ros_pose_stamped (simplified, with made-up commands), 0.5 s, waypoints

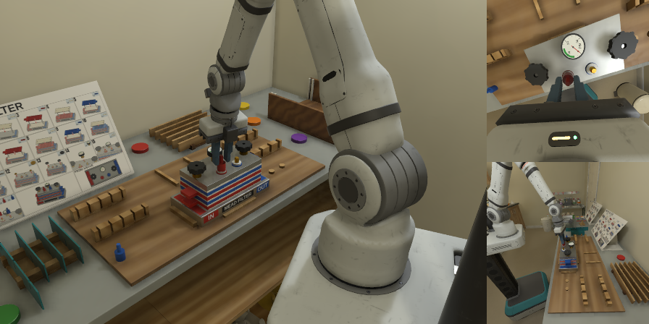R 442 -278 164, 11 -9 -99, -60 -80 0, 22. Base. Camera 55 580 703, 31 -81 -50, -93 -36 1
pose: {position: {x: 0.4423, y: -0.2784, z: 0.1641}, orientation: {x: 0.946, y: -0.316, z: 0.065, w: 0.023}}
gripper: {position: 0.0221}
base: {forward: 0.0000, left: 0.0000, turn_left: 0.000}

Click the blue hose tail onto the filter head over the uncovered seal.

pose: {position: {x: 0.4520, y: -0.2611, z: 0.1925}, orientation: {x: 0.962, y: -0.264, z: 0.064, w: 0.024}}
base: {forward: 0.0001, left: 0.0000, turn_left: 0.000}
